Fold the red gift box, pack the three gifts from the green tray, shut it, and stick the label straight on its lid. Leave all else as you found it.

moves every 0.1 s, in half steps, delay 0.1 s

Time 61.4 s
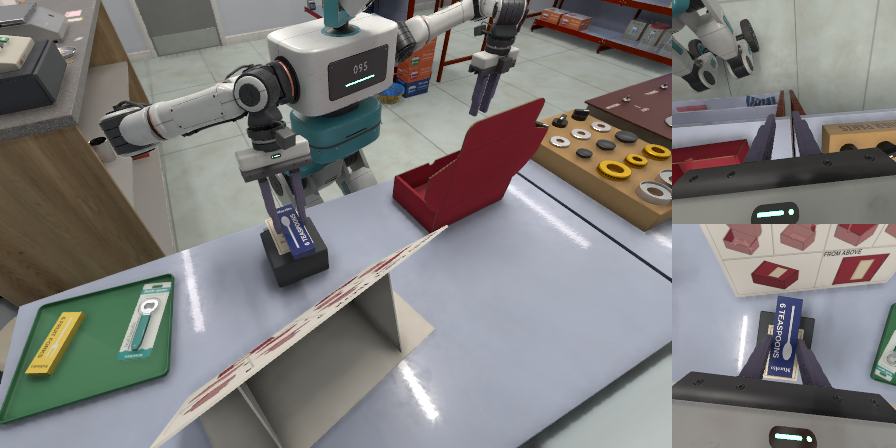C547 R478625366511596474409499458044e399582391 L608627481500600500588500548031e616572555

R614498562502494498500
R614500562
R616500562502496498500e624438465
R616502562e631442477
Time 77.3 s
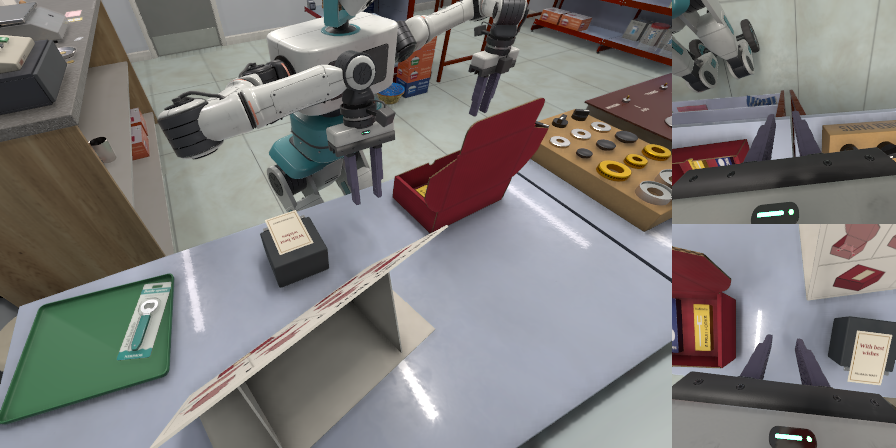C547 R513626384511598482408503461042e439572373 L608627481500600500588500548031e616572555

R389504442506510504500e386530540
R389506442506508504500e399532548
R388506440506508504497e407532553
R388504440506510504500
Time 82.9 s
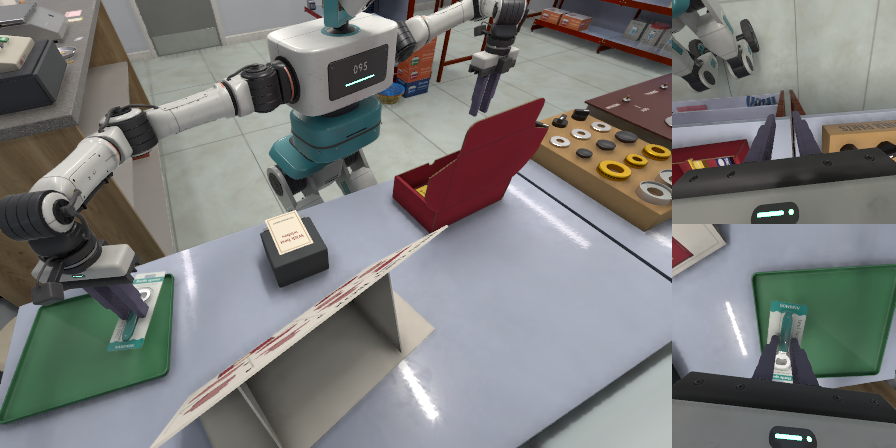C547 R402636326500600500400500491022e393587398 L608627481500600500588500548031e616572555

R589452551502472500500
R603478558502460500500
R610492560502454500500
R614500562502452498500
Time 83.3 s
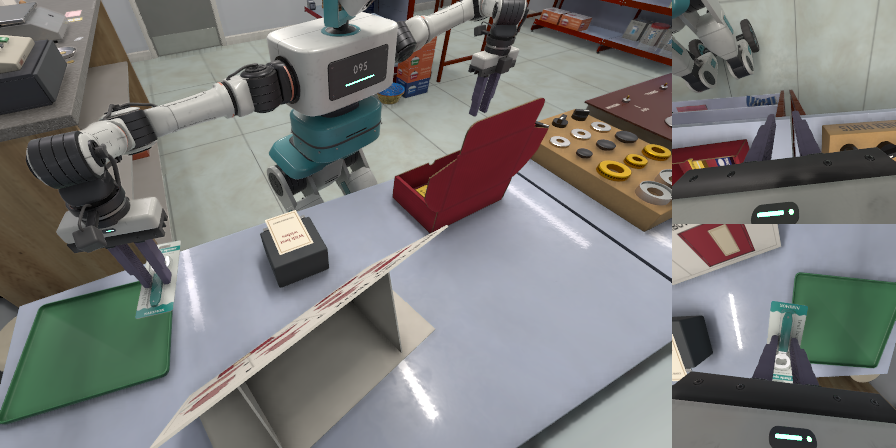C547 R419627335499600499404499472022e392587400 L608627481500600500588500548031e616572555

R614500564502450498500
R614500564504450498500
R614500562504450498500
R614500562502450498500
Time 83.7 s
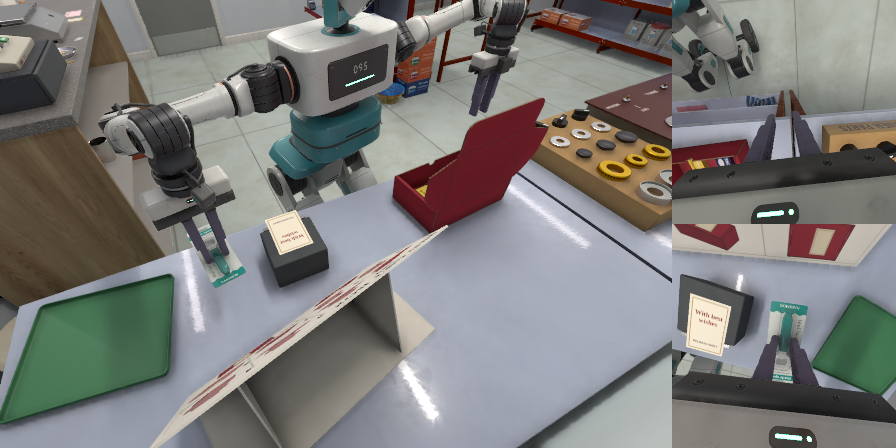C547 R443626348499600499421499439022e394587398 L608627481500600500588500548031e616572555

R614500564502450498500
R614500564502450500500e552486455
R614500562502450500500e561478451
R612498562502450498500
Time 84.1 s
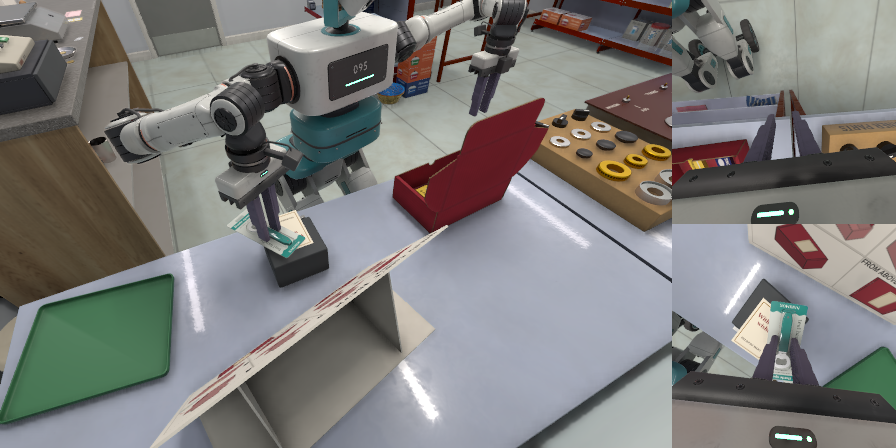C547 R471625364499600499453498412022e406584386 L608627481500600500588500548031e616572555

R612500564504450498500
R614500562502452498500
R612500562502452500500
R612500562502452500500
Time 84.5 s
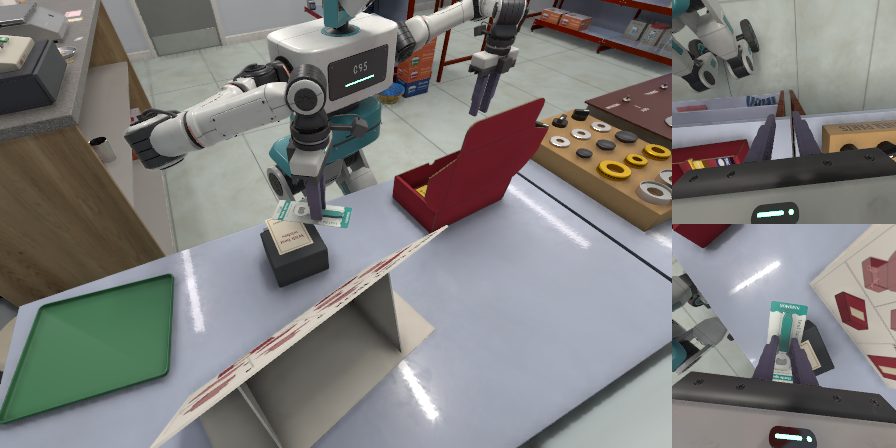C547 R495625377499600499489499401022e427580375 L608627481500600500588500548031e616572555

R612500560502452498500e613480474
R611500558500450498500e611476484
R611502558500452498500e612468496
R613504556500454498500e614474506
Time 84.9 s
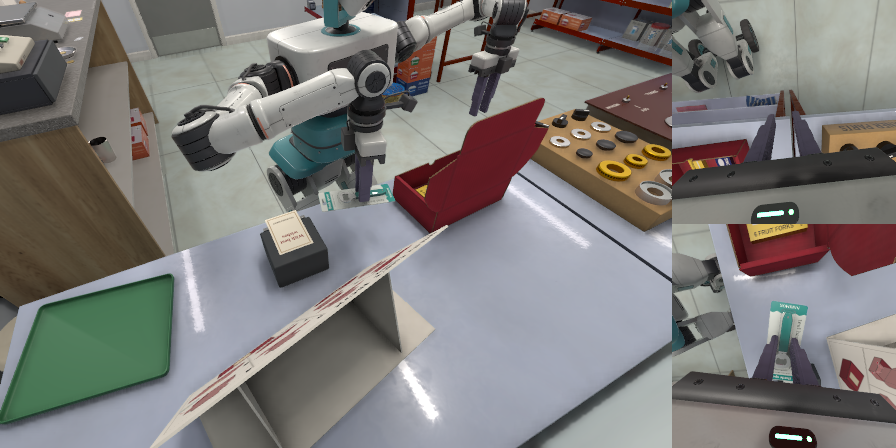C547 R520625391499600500527500404022e454575371 L608627481500600500588500548031e616572555

R613504554500458498500e615486514
R613506554502476498500e615492524
R611506556
R613506554500500498500
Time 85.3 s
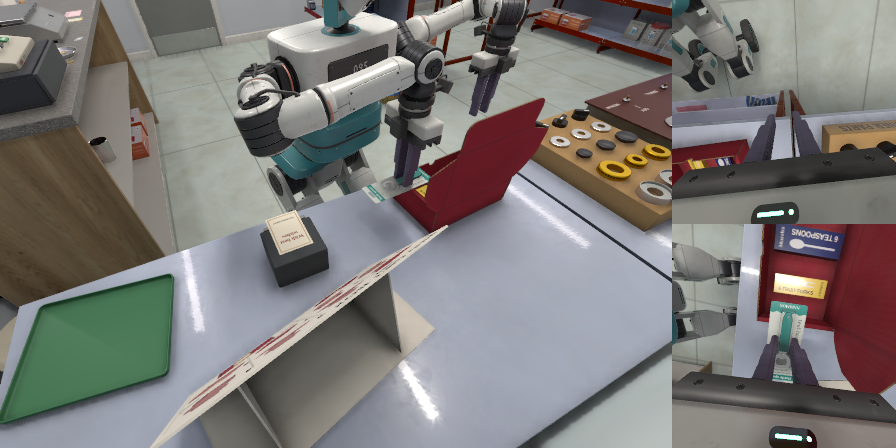C547 R542626402499600500549501413022e474572374 L608627481500600500588500548031e616572555

R613506554
R613506552
R607506548
R566504528
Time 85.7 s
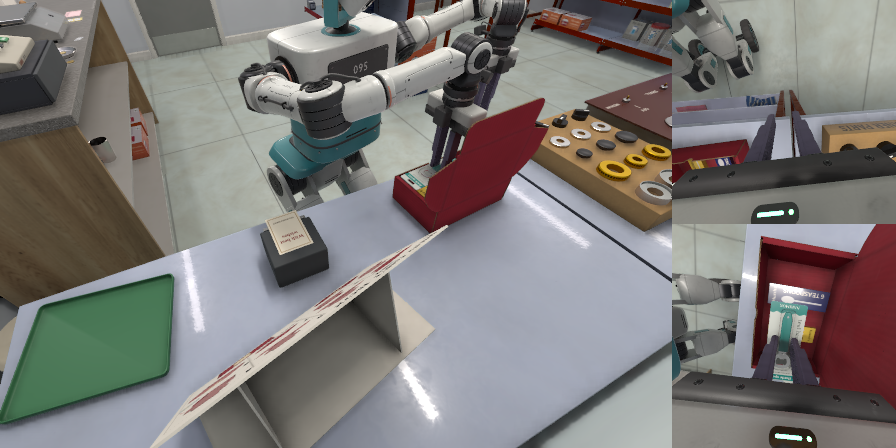C547 R566627414499600500550501413022e498571386 L608627481500600500588500548031e616572555

R522500507
R502498494
hold
hold
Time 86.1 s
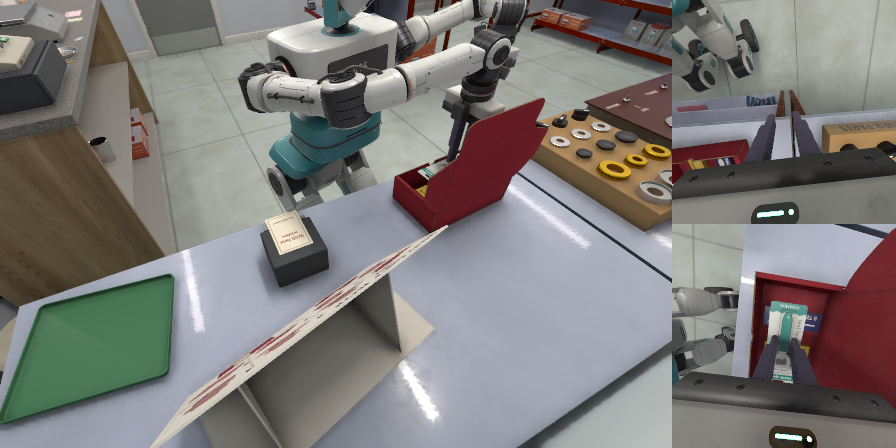C547 R575628418500600500549500413022e505571392 L608627481500600500588500548031e616572555

hold
R500500498
hold
R500500498
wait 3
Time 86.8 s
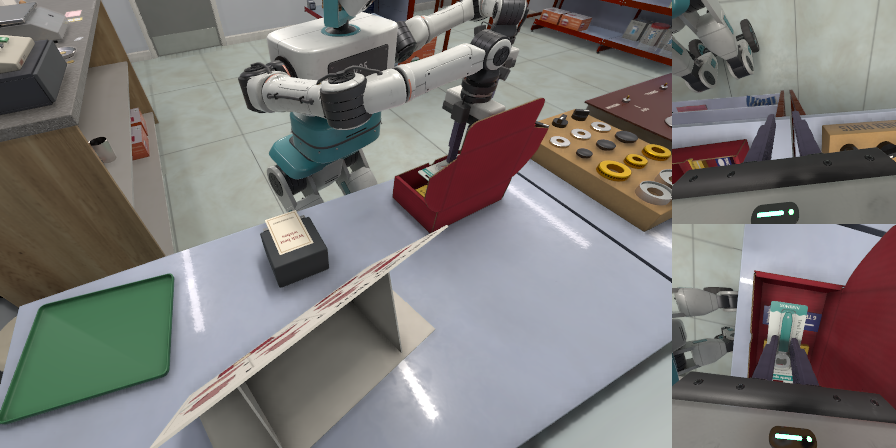C547 R575628418500600500549500413022e505572392 L608627481500600500588500548031e616572555

R500528500
R500558500
R500568500
R500564500
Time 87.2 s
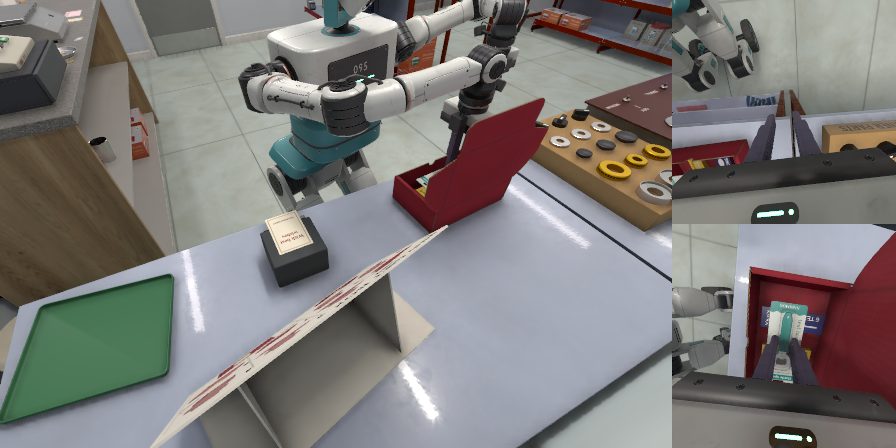C547 R575636418500600500549500413022e505575391 L608627481500600500588500548031e616572555

R502554500
R500542500
R500524502
R500512500500500500517
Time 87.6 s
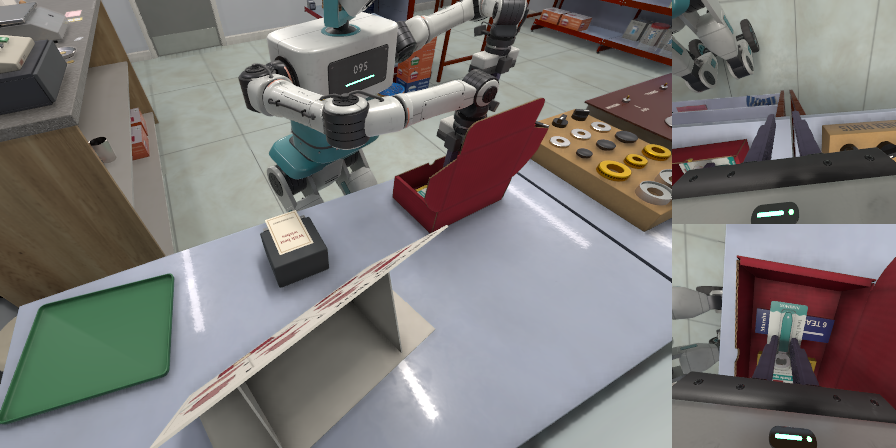C547 R575647418500600500549500413022e505581390 L608627481500600500588500548031e616572555

hold
R500502500
hold
hold
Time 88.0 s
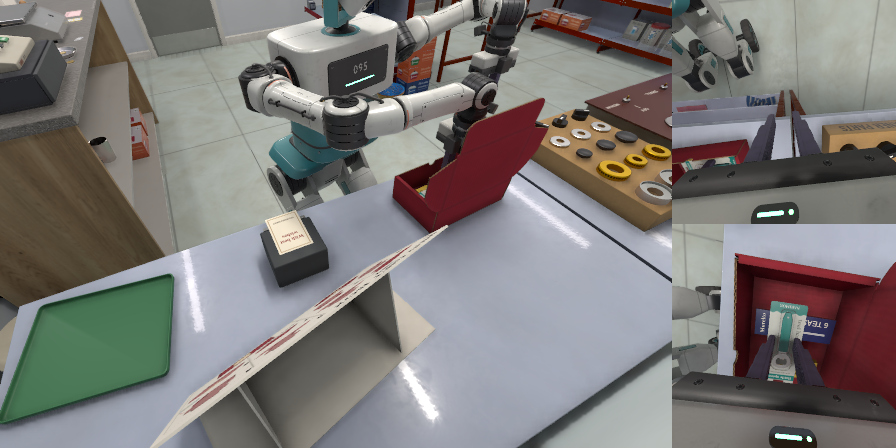C547 R575648418500600500549500413039e505582390 L608627481500600500588500548031e616572555

hold
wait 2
R500470500
R500440500
R500424500
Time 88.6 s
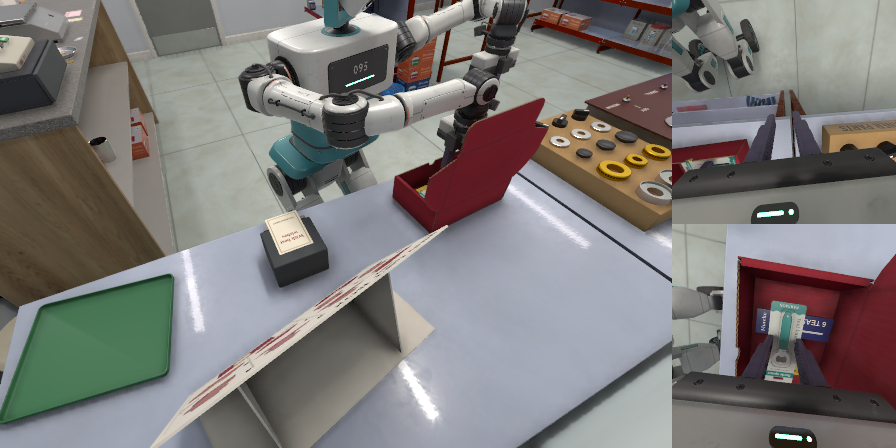C547 R575642418500600500549500413039e505578390 L608627481500600500588500548031e616572555

R500424500
R500452500
R500484502
hold
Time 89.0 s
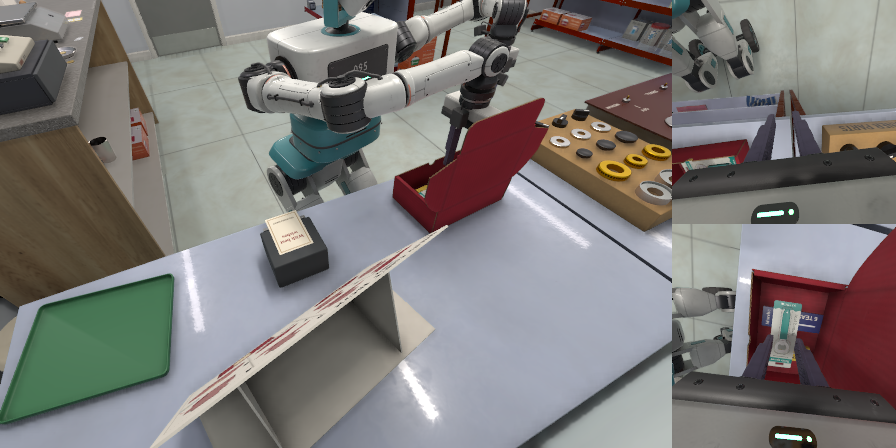C547 R575631418500600500549500413039e505573392 L608627481500600500588500548031e616572555

hold
R500500498
R500492498e498490500 L500492500e500492500
R500478500e498476500 L500478500e500478500
R500464500e500464500 L500464500e500464500
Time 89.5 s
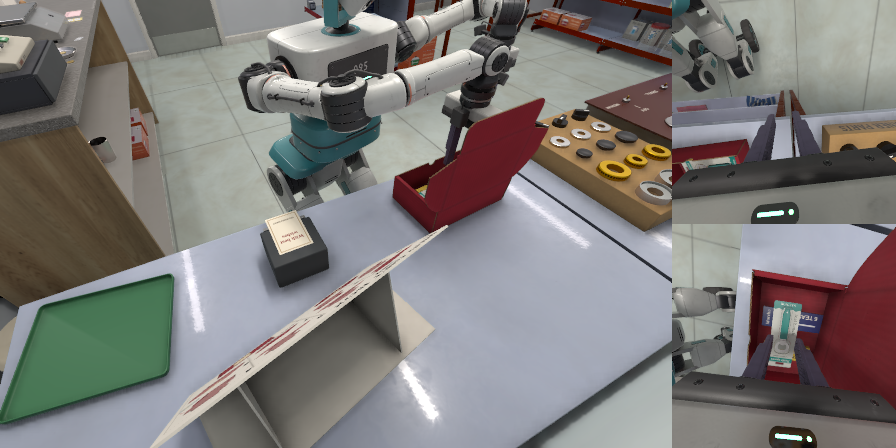C547 R575630418500600500549500413039e505572392 L608626481500600500588500548031e616571555

R500454500e500456500 L500452500e500458500
R500448500e500452502 L500448500e500454498
R500454500e500456500 L500454500e500456498
R500458500e500458500 L500458500e500458500
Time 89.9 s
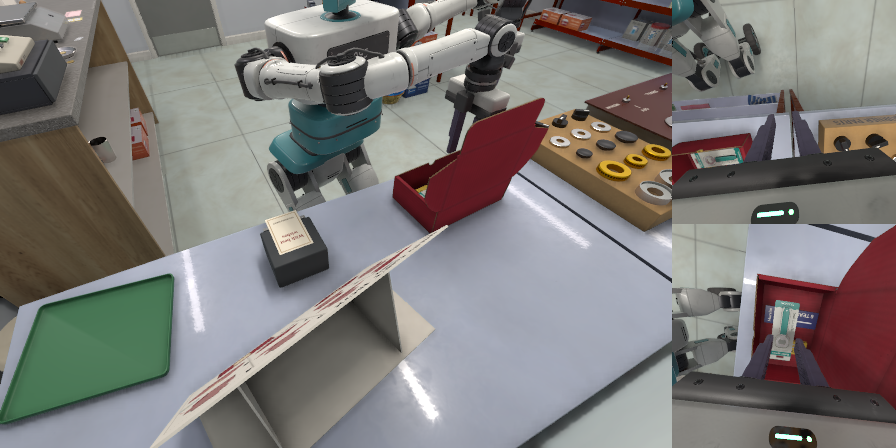C547 R575620418500600500549500413039e505563392 L608616481500600500588500548031e616562555

R500460500e500458500 L500460500e500460500
R500462500e500460500 L500462500e500460500
R500462500e500462500 L500462500e500460500
R500462500e500462500 L500462500e500460500
